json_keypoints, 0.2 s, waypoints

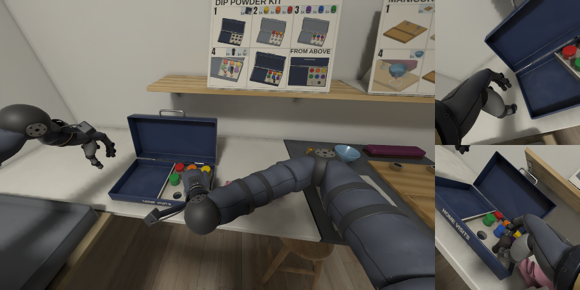R 471 60 71, 40 8 -91, 90 17 40, 33, tips 14 23 124, 24 71 125, 6 71 125, -10 41 60, -22 40 54. L 550 348 152, 0 0 -100, -100 8 0, 41, tips 15 -19 125, 24 -75 126, 7 -75 126, -10 -40 66, -22 -39 60. Base. Head -4 36. Camera 137 -6 496, 80 -6 -59, -7 -100 0
{"right": {"points": [422.9, 50.9, 180.4, 446.6, 55.6, 59.9, 494.5, 64.9, 81.4], "thumb": [14.3, 22.7, 124.3], "index": [23.8, 71.1, 125.0], "middle": [6.4, 71.0, 125.1], "ring": [-9.8, 41.2, 59.9], "little": [-21.6, 40.0, 54.1]}, "left": {"points": [549.9, 347.7, 272.0, 519.1, 350.2, 152.0, 580.1, 345.1, 151.9], "thumb": [15.4, -18.8, 124.8], "index": [23.9, -75.0, 125.6], "middle": [6.6, -74.9, 125.5], "ring": [-9.9, -40.1, 66.1], "little": [-21.5, -39.5, 59.6]}, "base": [0.0, 0.0, 0.000], "head": [-0.069, 0.634]}

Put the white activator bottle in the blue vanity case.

{"right": {"points": [425.2, 40.8, 201.2, 447.3, 45.1, 80.4, 495.7, 54.5, 101.5], "thumb": [14.4, 22.9, 124.3], "middle": [6.4, 71.1, 125.1], "ring": [-9.8, 40.4, 65.1], "little": [-20.9, 39.5, 58.9]}, "left": {"points": [542.3, 320.5, 271.9, 512.5, 323.2, 152.0, 571.6, 317.7, 151.8], "thumb": [15.4, -19.3, 124.8], "index": [23.9, -74.5, 125.6], "middle": [6.6, -73.9, 125.6], "ring": [-9.9, -40.1, 65.7], "little": [-21.4, -39.5, 59.8]}}
